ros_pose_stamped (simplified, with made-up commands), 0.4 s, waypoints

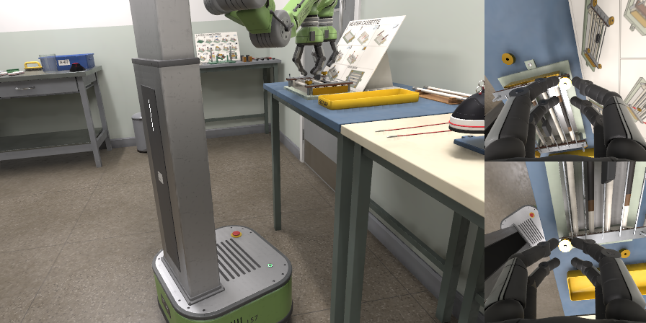R 405 -28 918, 0 1 -100, 89 -46 0, 18, tips 18 -17 146, 18 17 147, -18 17 147, -18 -17 147. L 631 132 919, 1 0 -100, 81 -59 0, 18, tips 18 17 147, 18 -17 147, -18 -17 147, -18 17 147. Base. Camera -434 -1000 1055, 46 82 -35, 86 -51 -6
right_pose: {position: {x: 0.4048, y: -0.0278, z: 0.9183}, orientation: {x: -0.853, y: -0.522, z: -0.003, w: 0.002}}
right_gripper: {position: 0.0183}
right_thumb: {thumb_x: 0.0184, thumb_y: -0.0172, thumb_z: 0.1465}
right_index: {index_x: 0.0184, index_y: 0.0171, index_z: 0.1468}
right_middle: {middle_x: -0.0184, middle_y: 0.0170, middle_z: 0.1466}
right_ring: {ring_x: -0.0184, ring_y: -0.0170, ring_z: 0.1467}
left_pose: {position: {x: 0.6305, y: 0.1322, z: 0.9189}, orientation: {x: 0.891, y: 0.454, z: 0.004, w: 0.001}}
left_gripper: {position: 0.0183}
left_thumb: {thumb_x: 0.0182, thumb_y: 0.0170, thumb_z: 0.1466}
left_index: {index_x: 0.0184, index_y: -0.0173, index_z: 0.1467}
left_middle: {middle_x: -0.0184, middle_y: -0.0173, middle_z: 0.1468}
left_ring: {ring_x: -0.0184, ring_y: 0.0169, ring_z: 0.1467}
base: {forward: 0.0000, left: 0.0000, turn_left: 0.000}

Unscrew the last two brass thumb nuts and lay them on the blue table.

right_pose: {position: {x: 0.4047, y: -0.0284, z: 0.8959}, orientation: {x: -0.802, y: -0.598, z: -0.001, w: 0.001}}
right_gripper: {position: 0.0184}
right_thumb: {thumb_x: 0.0184, thumb_y: -0.0168, thumb_z: 0.1471}
right_index: {index_x: 0.0184, index_y: 0.0174, index_z: 0.1469}
right_middle: {middle_x: -0.0184, middle_y: 0.0168, middle_z: 0.1467}
right_ring: {ring_x: -0.0184, ring_y: -0.0168, ring_z: 0.1470}
left_pose: {position: {x: 0.6308, y: 0.1334, z: 0.8945}, orientation: {x: 0.897, y: 0.443, z: -0.002, w: -0.001}}
left_gripper: {position: 0.0179}
left_thumb: {thumb_x: 0.0182, thumb_y: 0.0175, thumb_z: 0.1470}
left_index: {index_x: 0.0184, index_y: -0.0172, index_z: 0.1470}
left_middle: {middle_x: -0.0184, middle_y: -0.0169, middle_z: 0.1472}
left_ring: {ring_x: -0.0184, ring_y: 0.0172, ring_z: 0.1471}
